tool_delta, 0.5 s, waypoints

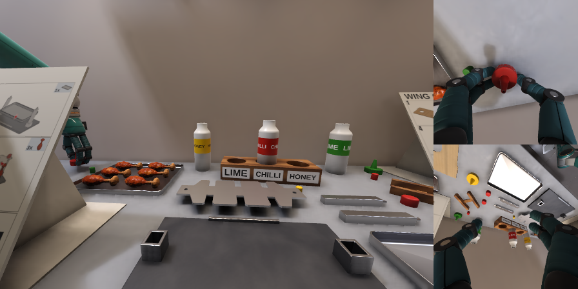R 402 -52 100, -26 88 41, -86 -1 -51, 82, tips 0 -50 145, 12 49 147, -12 49 147. L -495 150 496, 1 100 1, -93 1 37, 33, tips 0 25 145, 12 -26 146, -12 -25 146. Base. Head 37 11. Camera 189, 0 19 98, 100 0 0

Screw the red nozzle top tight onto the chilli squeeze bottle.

R369512636482465485501t500500500 L447326423500501486485t500476490i500519494m500519494 B500500500
